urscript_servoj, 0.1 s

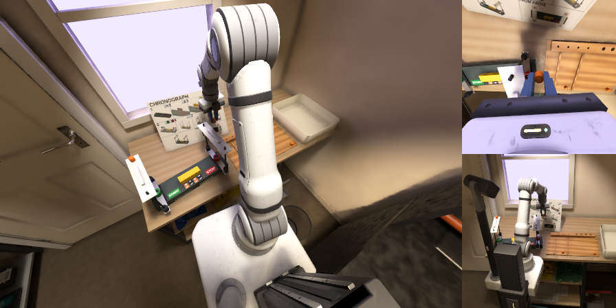R joints 3 24 103 0 53 -18, 572 -31 259, 0 0 -100, 25 -97 0, 18. Torso joints 554. Base. Head -23 54. Camera -8 122 776, 54 -23 -81, -39 -92 0
servoj([0.0595, 0.4132, 1.8052, -0.0039, 0.9247, -0.3145])
rq_move(213)
set_torso([0.554])
set_base([0.000, 0.000, 0.0000])
set_head([-0.4004, 0.9393])

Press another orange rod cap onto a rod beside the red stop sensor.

servoj([-0.0050, 0.3620, 1.7715, -0.0040, 1.0107, -0.2431])
rq_move(255)
